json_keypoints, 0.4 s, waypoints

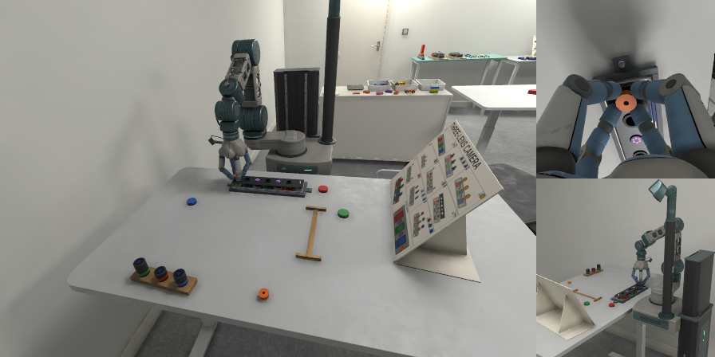R 330 -177 53, 1 0 -100, -55 84 -1, 23, tips 0 -20 158, 22 0 157, 0 22 157, -21 0 157. Base. Camera 1165 189 568, -82 -23 -52, -23 97 -7
{"arm": {"points": [328.8, -177.1, 173.4, 341.6, -195.5, 53.5, 317.9, -159.3, 53.2], "thumb": [0.0, -20.4, 157.5], "index": [21.8, 0.0, 157.4], "middle": [0.0, 21.9, 157.5], "ring": [-21.2, 0.0, 157.5]}, "base": [0.0, 0.0, 0.000]}

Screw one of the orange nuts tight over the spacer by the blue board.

{"arm": {"points": [329.1, -177.2, 172.6, 325.8, -189.9, 52.7, 333.2, -165.8, 52.6], "thumb": [0.0, -9.9, 152.0], "index": [7.0, 0.0, 149.8], "middle": [0.0, 6.3, 149.8], "ring": [-6.4, 0.0, 150.0]}}
